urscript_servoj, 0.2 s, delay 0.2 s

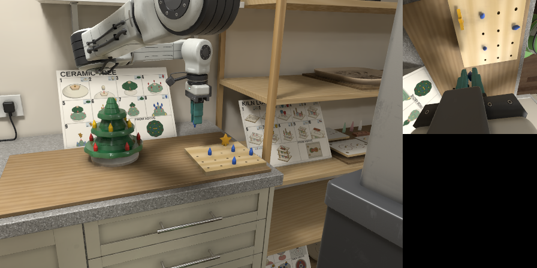R joints -21 73 93 98 -73 -89 22, 720 -239 137, 1 -1 -100, -99 16 -1, 12. Torso joints 594. Base. Camera -157 291 450, 80 -50 -34, -52 -85 2
servoj([-0.3595, 1.2804, 1.6235, 1.7029, -1.2711, -1.5521, 0.3832])
rq_move(222)
set_torso([0.594])
set_base([0.000, 0.000, 0.0000])

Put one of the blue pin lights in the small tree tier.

servoj([-0.5593, 1.3472, 1.5985, 1.7267, -1.3450, -1.5749, 0.5382])
rq_move(229)
set_base([0.000, 0.000, -0.0001])
